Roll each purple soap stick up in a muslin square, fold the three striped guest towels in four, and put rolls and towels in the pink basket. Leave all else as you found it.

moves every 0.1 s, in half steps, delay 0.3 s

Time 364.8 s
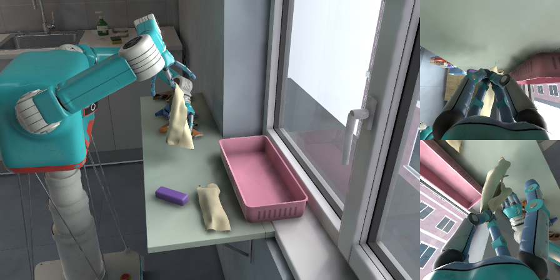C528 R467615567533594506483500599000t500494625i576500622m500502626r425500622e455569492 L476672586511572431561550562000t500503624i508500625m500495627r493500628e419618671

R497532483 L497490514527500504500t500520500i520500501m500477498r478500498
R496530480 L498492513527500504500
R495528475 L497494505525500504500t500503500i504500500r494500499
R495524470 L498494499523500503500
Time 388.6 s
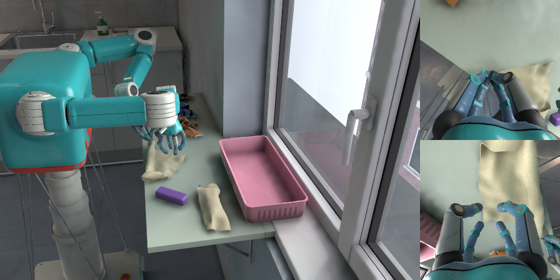C528 R465676562504600502461500592038t500474623i526500623m500525623r474500623e463604491 L438680596533594506593466516000t500505623i505500625m500494625r491500625e429600658

R511508528498494504500 L500500500
R509508527500494504500 L498500499
R507506521500496504500
R504502515499498502500
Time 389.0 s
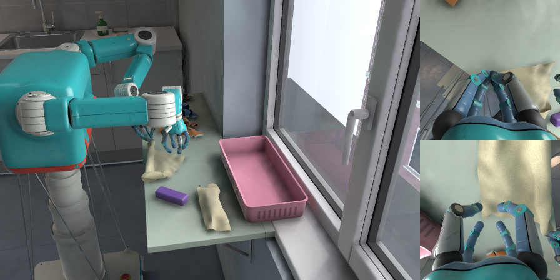C528 R468678569501600500457500590038t500474623i526500623m500525623r474500623e462607498 L438681596533594506593466516000t500505623i505500625m500494625r491500625e429600658

R501498507
hold
hold
R498504499
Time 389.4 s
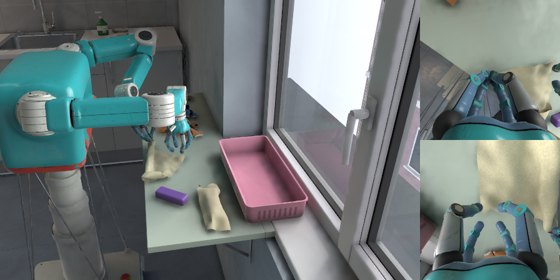C528 R469679572499600500455500589038t500474623i526500623m500525623r474500623e461609502 L438681596533594506593466516000t500505623i505500625m500494625r491500625e429600658

R498512499
R498520499
R499524497
R499526497
R499524497
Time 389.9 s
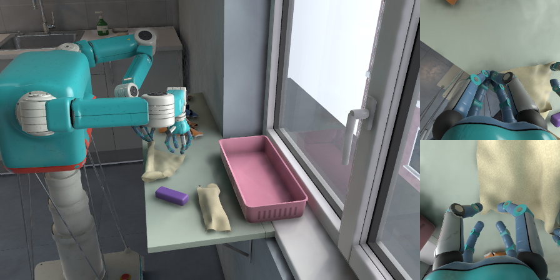C528 R469681572500600500455500589038t500474623i526500623m500525623r474500623e461611502 L438681596533594506593466516000t500505623i505500625m500494625r491500625e429600658

R498520499
R498514499
R498508499
R497504501
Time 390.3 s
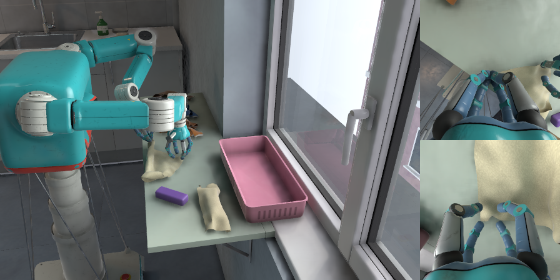C528 R469688572499600500455500589038t500474623i526500623m500525623r474500623e461614502 L438681596533594506593466516000t500505623i505500625m500494625r491500625e429600658

hold
R498502499m500501500
hold
hold
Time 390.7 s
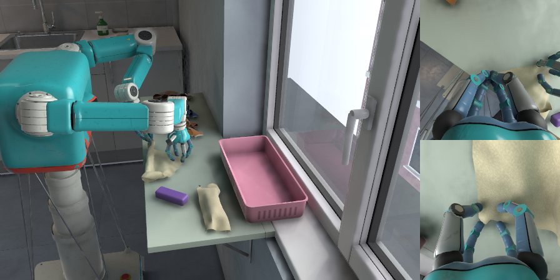C528 R469689572500600500455500589038t500474623i525500623m500525623r474500623e461615503 L438681596533594506593466516000t500505623i505500625m500494625r491500625e429600658

Rt500505500i495500500m500496500r505500500
hold
Rt500505500i495500500r505500500
Rt500505500i495500500m500496500r505500500
Rt500505500i495500500m500496500r505500500
Rt500505500i495500500m500496500r505500500
Rt500505500i495500500m500496500r505500500
